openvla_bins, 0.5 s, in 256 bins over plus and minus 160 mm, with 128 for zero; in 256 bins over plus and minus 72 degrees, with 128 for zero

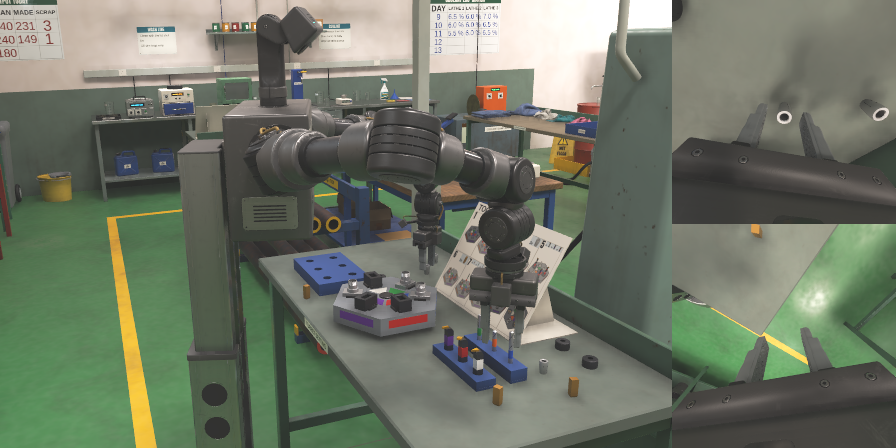R 295 202 1168, 3 96 27, 93 7 -36, 44. L 299 132 2149, 2 96 27, 60 -23 77, 44. Base. Camera 751, -2 -96 -27

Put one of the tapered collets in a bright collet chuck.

128 128 128 128 128 128 102 128 127 128 128 128 128 0 128 128 128
